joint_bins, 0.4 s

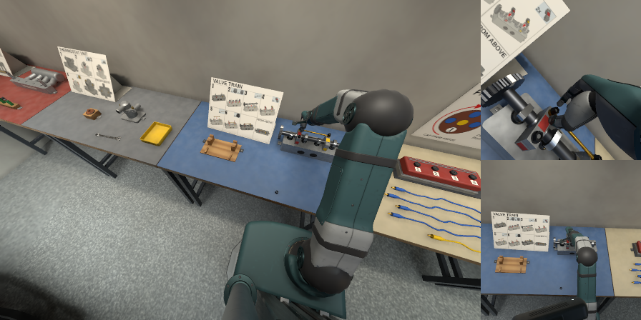R joints -2 38 99 1 -4, 698 32 143, 9 -4 -99, 99 9 9, 14, tips 15 27 124, 15 67 126, 7 44 74. Torso joints 702. Base. Camera 7 191 780, 52 14 -84, 26 -97 0

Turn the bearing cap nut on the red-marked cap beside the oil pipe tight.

126 128 130 122 90 34 128 128 128 128 128 128 128 128 128 128 128 128 128
